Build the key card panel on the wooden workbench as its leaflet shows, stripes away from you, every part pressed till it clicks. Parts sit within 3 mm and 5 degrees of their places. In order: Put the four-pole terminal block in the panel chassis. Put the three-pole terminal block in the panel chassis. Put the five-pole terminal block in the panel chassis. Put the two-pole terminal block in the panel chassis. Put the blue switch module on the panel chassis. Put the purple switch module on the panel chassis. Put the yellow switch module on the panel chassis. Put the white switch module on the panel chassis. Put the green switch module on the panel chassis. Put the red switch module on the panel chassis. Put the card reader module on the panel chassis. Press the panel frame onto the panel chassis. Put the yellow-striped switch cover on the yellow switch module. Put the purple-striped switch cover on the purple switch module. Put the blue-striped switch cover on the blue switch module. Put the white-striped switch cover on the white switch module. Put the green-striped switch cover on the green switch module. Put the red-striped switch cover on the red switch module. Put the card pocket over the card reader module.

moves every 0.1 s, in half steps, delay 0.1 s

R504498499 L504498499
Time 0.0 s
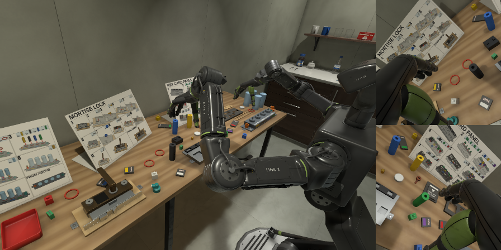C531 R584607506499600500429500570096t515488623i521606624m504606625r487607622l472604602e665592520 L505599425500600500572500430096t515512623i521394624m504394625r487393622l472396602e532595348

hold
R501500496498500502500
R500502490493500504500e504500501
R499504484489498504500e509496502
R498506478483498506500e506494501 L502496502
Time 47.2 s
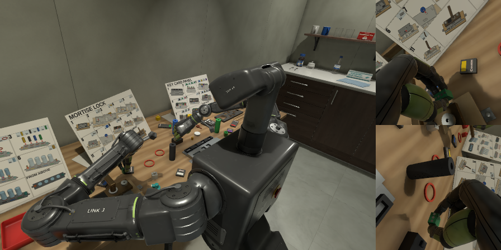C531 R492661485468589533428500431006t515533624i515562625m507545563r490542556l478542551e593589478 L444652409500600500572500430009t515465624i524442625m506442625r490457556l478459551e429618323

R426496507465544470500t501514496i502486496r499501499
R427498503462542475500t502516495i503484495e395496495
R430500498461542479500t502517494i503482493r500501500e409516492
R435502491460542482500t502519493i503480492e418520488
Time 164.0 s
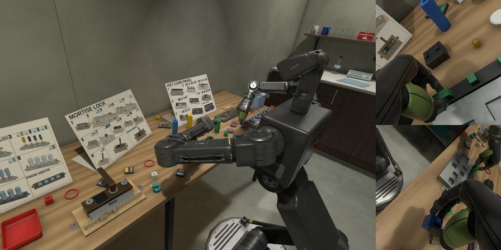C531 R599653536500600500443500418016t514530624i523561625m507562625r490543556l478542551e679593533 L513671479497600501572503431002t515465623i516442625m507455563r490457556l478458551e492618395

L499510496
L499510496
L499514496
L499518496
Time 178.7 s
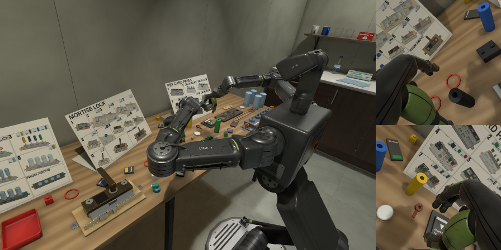C531 R542638535500600500429500570042t515519625i524575626m507575625r490540566l478539559e635586540 L494638457500600500573500431096t515512623i523396625m506394626r490459566l479461560e490601367

hold
B501500501
B508502508
B519506520
B531510533
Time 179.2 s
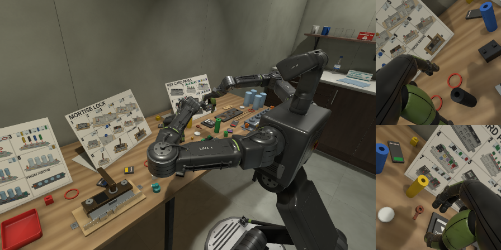C531 R537637535499600500427499568042t515519625i524575626m507575625r490540566l478539559e628586542 L490637455499600500575501433096t515512623i523396625m506394626r490459566l479461560e488601366

B541513542
B547515548
B548516550
B546515548
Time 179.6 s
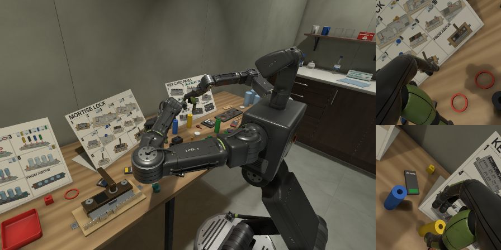C531 R501638532500600500418501557042t515519625i524575626m507575625r490540566l478539559e592586552 L466638447500600500583500445096t515512623i523396625m506394626r490459566l479461560e478601357

B540513542
B530510531
B518506519
hold
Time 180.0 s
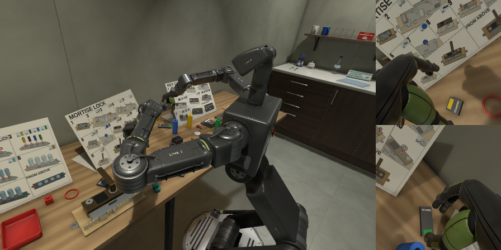C531 R476638526501600500413501548042t515519625i524575626m507575625r490540566l478539559e565586555 L450638438501600500588500453096t515512623i523396625m506394626r490459566l479461560e472601350

hold
hold
hold
hold
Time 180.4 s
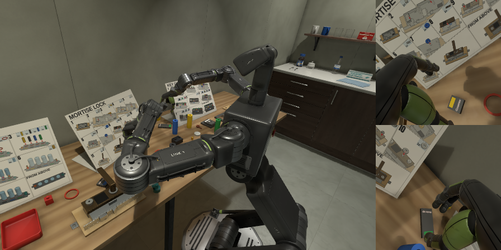C531 R478637526500600500413500549042t515519625i524575626m507575625r490540566l478539559e565586555 L452637438500600500588500453096t515512623i523396625m506394626r490459566l479461560e472601350

hold
hold
hold
hold
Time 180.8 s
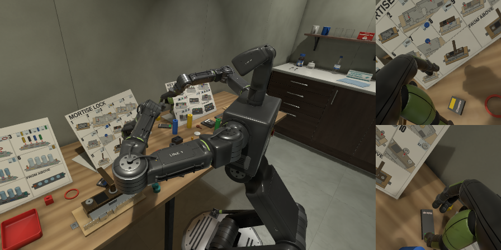C531 R477638526500600500413500549042t515519625i524575626m507575625r490540566l478539559e565586555 L451638438500600500588500453096t515512623i523396625m506394626r490459566l479461560e472601350

hold
R491504518502502500500 L492500479500494500500t500493501i500508500m500508499
R481510537505506497500 L481504455500488500500t500489501i500512500m500512499
R469516557509508494500 L472506430500480500500t500485501i500512500m500512500
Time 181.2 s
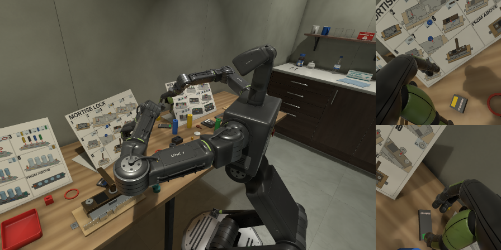C531 R475639530501600502414500550042t515519625i524575626m507575625r490540566l478539559e564587555 L449638433500600500590500457087t515505624i523404625m506401625r490459566l479461560e474602346

R460520573511510494500 L464506413500476500500t500488500i500512500m500513500
R457524582511512494500 L461508406500474500500t500488500i500513500m500512500
R456524584511514494500e463510481 L458508402500472500500t500487500i500512500m500512500
R454528587513514493500e456508474 L457508400500470500500t500493500i500501500
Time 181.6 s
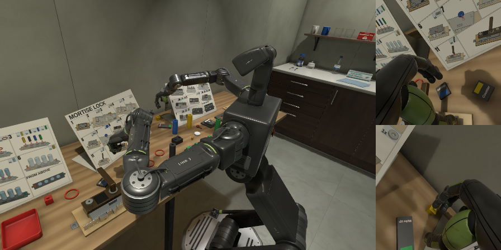C531 R466644548508599509419501558042t515519625i524575626m507575625r490540566l478539559e557589551 L439641413500600500597500476056t515489625i523420625m506417625r490459566l479461560e484601333

R457532582513512495500 L458508402500472500500t500494500i500502500m500502500l500500499
R465540570509510496500 L458508402498472500500t500498500i500504500m500504500
R474548552507508496500 L458506402498472500500t500497500m500505500
R486546529 L460508404500472502500t500497500i500501500m500502500
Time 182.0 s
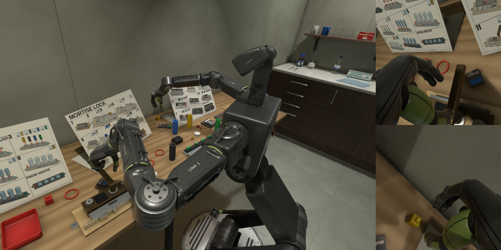C531 R458653563513598515423501564042t515519625i524575626m507575625r490540566l478539559e547595546 L429643390501600500600499498046t515484625i523423625m506423625r490459566l479461559e493600324

R498538511 L460508404500472502500t500488498i500505499m500505499r500500498l500499499
R503520504 L460508402498472500500t500497500i500502500m500502500r500501500l500499500
L458506402498472500500t500491498i500506499m500506499r500500498l500500499
R502500500 L458508402500472502500t500505501i500498501m500499501r500500501l500500501
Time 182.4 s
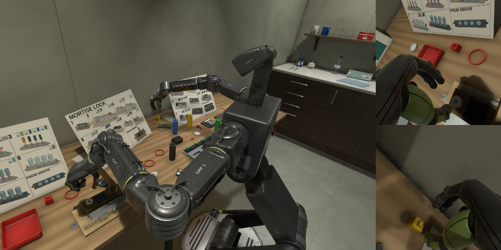C531 R457659565513598516424500564042t515519625i524575626m507575625r490540566l478539559e546598545 L420645369501600500598499519035t515477624i523427625m506427625r490460565l479461559e499599320

L458510402500472502500
L458510402498470500500m500497501
L458512404498470500500
L458514404498472502500
